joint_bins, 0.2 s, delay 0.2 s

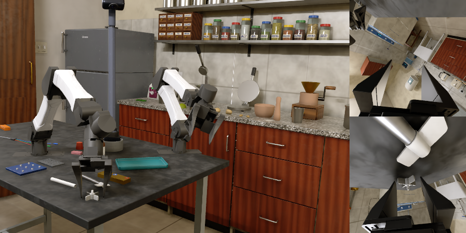R joints 28 43 74 32 107 25, 550 -76 14, 57 -2 -82, 4 100 0, 60. L joints -22 -42 157 -2 56 8, 347 309 130, 92 -23 -32, 12 93 -34, 75. Camera 1540 -62 412, -96 22 -16, 21 98 4

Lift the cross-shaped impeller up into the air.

128 128 128 128 128 128 54 128 128 128 128 128 128 255
